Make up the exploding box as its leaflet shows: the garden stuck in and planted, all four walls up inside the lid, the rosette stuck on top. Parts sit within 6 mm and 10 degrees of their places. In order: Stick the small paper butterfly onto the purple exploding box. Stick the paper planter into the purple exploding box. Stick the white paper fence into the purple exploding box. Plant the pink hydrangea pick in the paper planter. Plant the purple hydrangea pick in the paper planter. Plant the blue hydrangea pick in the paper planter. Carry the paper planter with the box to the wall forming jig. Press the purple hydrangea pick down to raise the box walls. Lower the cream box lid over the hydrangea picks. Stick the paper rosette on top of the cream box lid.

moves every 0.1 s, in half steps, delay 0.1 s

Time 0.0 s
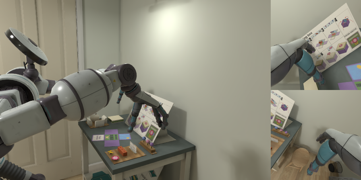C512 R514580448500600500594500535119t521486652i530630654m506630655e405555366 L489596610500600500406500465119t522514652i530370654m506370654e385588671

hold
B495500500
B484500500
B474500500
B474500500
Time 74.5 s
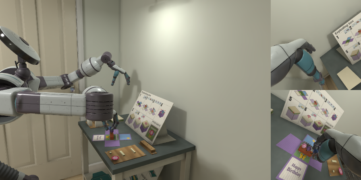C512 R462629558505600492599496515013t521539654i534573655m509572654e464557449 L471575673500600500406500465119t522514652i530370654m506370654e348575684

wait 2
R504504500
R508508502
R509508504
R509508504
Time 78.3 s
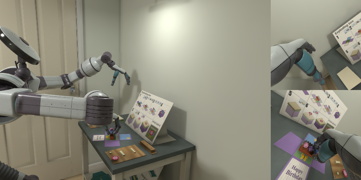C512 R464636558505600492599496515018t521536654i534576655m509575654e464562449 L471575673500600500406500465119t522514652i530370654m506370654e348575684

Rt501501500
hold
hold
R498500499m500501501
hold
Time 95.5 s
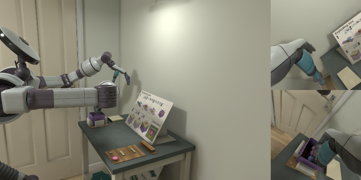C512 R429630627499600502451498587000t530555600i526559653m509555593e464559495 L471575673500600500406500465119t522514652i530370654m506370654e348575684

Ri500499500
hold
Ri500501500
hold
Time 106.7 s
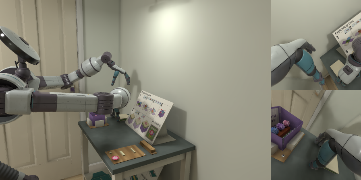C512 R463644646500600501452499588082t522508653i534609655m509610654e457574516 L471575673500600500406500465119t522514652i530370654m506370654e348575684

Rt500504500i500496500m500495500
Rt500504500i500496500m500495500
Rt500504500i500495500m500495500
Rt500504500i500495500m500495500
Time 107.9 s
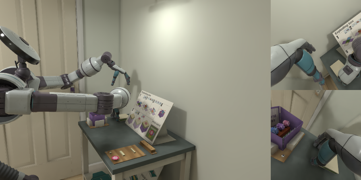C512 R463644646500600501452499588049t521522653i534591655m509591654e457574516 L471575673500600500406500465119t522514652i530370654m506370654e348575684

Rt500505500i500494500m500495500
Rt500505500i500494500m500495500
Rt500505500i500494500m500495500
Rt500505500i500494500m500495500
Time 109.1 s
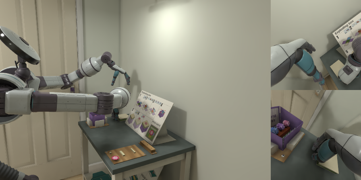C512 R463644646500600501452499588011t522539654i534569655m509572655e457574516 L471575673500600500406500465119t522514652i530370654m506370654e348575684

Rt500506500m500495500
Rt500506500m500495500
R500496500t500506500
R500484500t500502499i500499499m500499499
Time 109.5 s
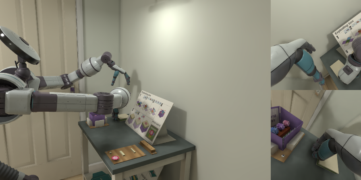C512 R463644646500600501452499588000t522546654i534565655m509566655e457574516 L471575673500600500406500465119t522514652i530370654m506370654e348575684

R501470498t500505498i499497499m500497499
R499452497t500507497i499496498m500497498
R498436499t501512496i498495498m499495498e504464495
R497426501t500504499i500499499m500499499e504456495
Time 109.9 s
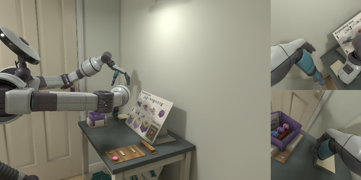C512 R464638645500600501452499588000t522550653i533563654m509563654e458571515 L472575673500600500406500465119t522514652i530370654m506370654e348575684

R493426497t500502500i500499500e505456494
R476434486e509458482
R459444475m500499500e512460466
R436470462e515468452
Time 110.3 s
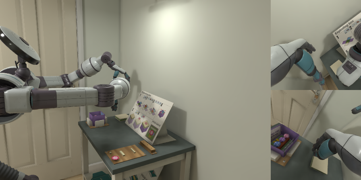C512 R462624645500600501452499588000t521551653i534564655m509564654e459561512 L471575673500600500406500465119t522514652i530370654m506370654e348575684

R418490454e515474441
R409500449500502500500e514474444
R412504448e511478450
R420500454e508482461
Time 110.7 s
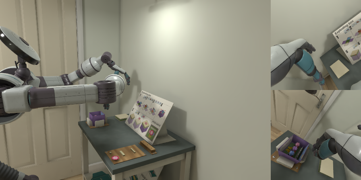C512 R445618635501600501453499588000t522550653i534564655m509564654e463554501 L471575673500600500406500465119t522514652i530370654m506370654e348575684

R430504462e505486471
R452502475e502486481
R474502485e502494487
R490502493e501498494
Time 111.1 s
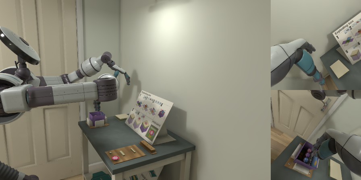C512 R430618627501600501453499588000t522550653i534564655m509564654e464549494 L471575673500600500406500465119t522514652i530370654m506370654e348575684

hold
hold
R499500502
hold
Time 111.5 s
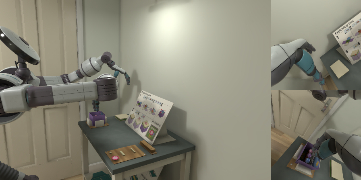C512 R428618626500600501453499588000t522550653i534564655m509564654e464549494 L472575673500600500406500465119t522514652i530370654m506370654e348575684

hold
hold
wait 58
R502500501500504500500t500500499i500501500m500501500 L503488508
R505500503500506500500t499481503i502520504m501513503 L507474517
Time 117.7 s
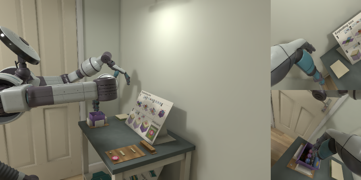C512 R428618626500600501453499588000t522550653i534564655m509564654e464549494 L471575673500600500406500465119t522514652i530370654m506370654e348575684

R511500505500510500500t499456503i503540504m503546504 L511464523
R514502509500514500500t501445500i500557499m500557501 L512458526
R522502515502522501500t501457497i499540497m498544498 L514456527
R531502519502530501500t501474495i497526495m497522497 L514456527
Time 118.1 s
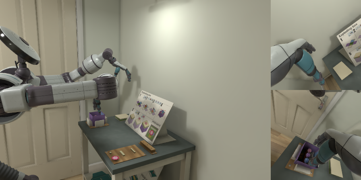C512 R431619627500600501462499592089t521504656i536612658m511613658e464548494 L474566679500600500406500465119t522514652i530370654m506370654e351571683

R537502520500534500500i498511497m499512497e494462508 L513458528
R538502523501536498500i499506498m500507498 L512458526
R537502525501536498500 L509466522
R538502523501536498500 L507474517
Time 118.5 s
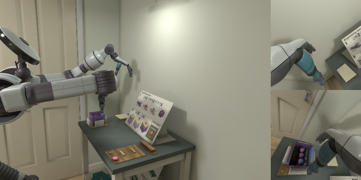C512 R439619632500600501487499599119t522487652i533629654m509630654e462541496 L477557684500600500406500465119t522514652i530370654m506370654e357566681

R538502523501538498500e489468523 L505486509
R540502524501538498500e488468525
R537502525503538499500e489474523
R537502525501538498500e489484528
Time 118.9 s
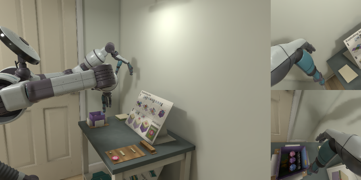C512 R447620637500600501515499599119t522486652i534629653m509630654e460535501 L477555686500600500406500465119t522514652i530370654m506370654e358564681

R538504523501536498500e489490532
R538506523501536498500e489492532
R540500524501538498500e488492534
R538502523501538498500e486494538
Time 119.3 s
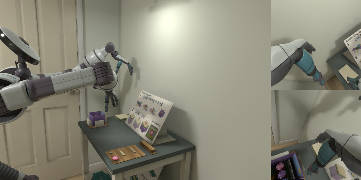C512 R456620642500600501542499591119t522486652i534630653m509630654e458532507 L477555686500600500406500465119t522514652i530370654m506370654e358564681

R538504523501538498500
R537504525501536498500
R539502525501536498500
R538502523498538499500e481500544
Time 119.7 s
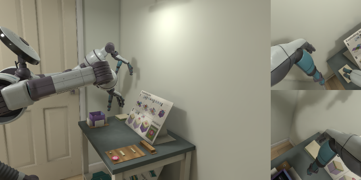C512 R464621648500600502566499575119t522486652i534630653m509630654e455532515 L477555686500600500406500465119t522514652i530370654m506370654e358564681

R531502519498538499500e484510543
R523502516501536498500e493532532
R522508515501530498500e499548526
R528514516499522497500e498556521
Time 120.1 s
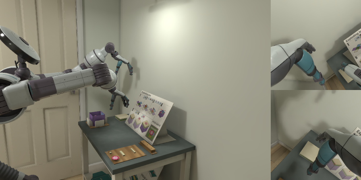C512 R471621652500600501584499555119t522486652i534630653m509630654e452536523 L477555686500600500406500465119t522514652i530370654m506370654e358564681

R529528518e502574519
R531542519e504590515
R528542516e502582510
R517536511e500566504
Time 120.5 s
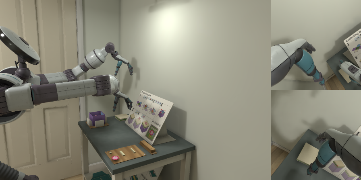C512 R477628656501600500587499549119t522486652i534630653m509630654e453552527 L477555686500600500406500465119t522514652i530370654m506370654e358564681

R507520503
R502506501
hold
R498500499500502500500
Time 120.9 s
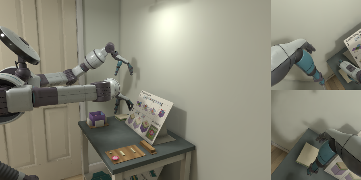C512 R479631657501600501587499549119t522486652i534630653m509630654e452560528 L477555686500600500406500465119t522514652i530370654m506370654e358564681

hold
hold
hold
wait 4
R498514504e499526497
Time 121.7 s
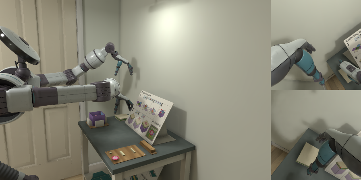C512 R479631657501600501588499548119t522486652i534630653m509630654e452560528 L477555686500600500406500465119t522514652i530370654m506370654e358564681

R497528505500498500500e498550499
R497536505e496558498
R500534504e495554497
R499532502e495540502
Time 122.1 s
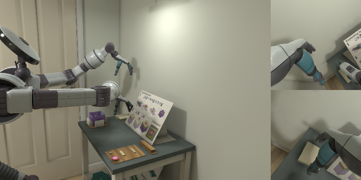C512 R478636657501600501587499549119t522486652i534630653m509630654e452568529 L477555686500600500406500465119t522514652i530370654m506370654e358564681

R498530499e497524496
R498526499e498516499
R500522500e498512499
R499514502e498504499
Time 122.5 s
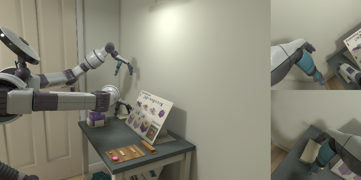C512 R478643657501600500587499549119t522486652i534630653m509630654e451575529 L477555686500600500406500465119t522514652i530370654m506370654e358564681

R500506500e499502502
hold
hold
hold
hold
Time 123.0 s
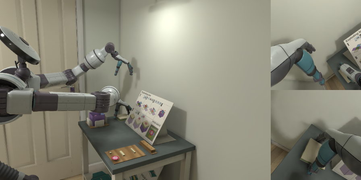C512 R478644658501600500587499549119t522486652i534630653m509630654e451576529 L477555686500600500406500465119t522514652i530370654m506370654e358564681

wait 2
Rt500509502i500493501m500496500
Rt500511502i500491501m500494500
Rm500494500
Rt499506500i500494500m500494500
Rt499504500i500495500m500494500
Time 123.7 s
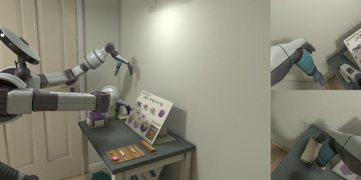C512 R478644658501600500587499549105t522497654i533620655m509624654e451576529 L477555686500600500406500465119t522514652i530370654m506370654e358564681

Rt499504500i500495500m500494500
Rt500499500i500500501m500494500
Ri500501500m500494500
Rt500503500i500498500m500499500
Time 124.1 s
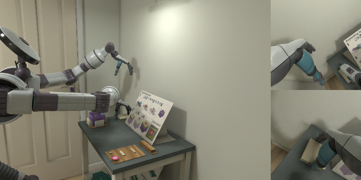C512 R478644658501600500587499549100t521498653i534618655m509618654e451576529 L477555686500600500406500465119t522514652i530370654m506370654e358564681

Rt500510501i500495500m500499500
Rt500514501i500493500m500497500
Rt500514502i500493501m500495501
R500494500t501514501i500492501m500493500
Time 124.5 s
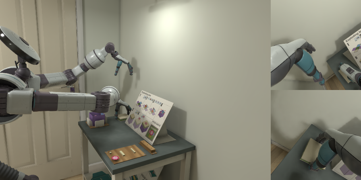C512 R478644658501600500587499549097t521499653i534616654m509618654e451576529 L477555686500600500406500465119t522514652i530370654m506370654e358564681

R500480500
R500464500i499492501
R498448499
R498434499e506462496
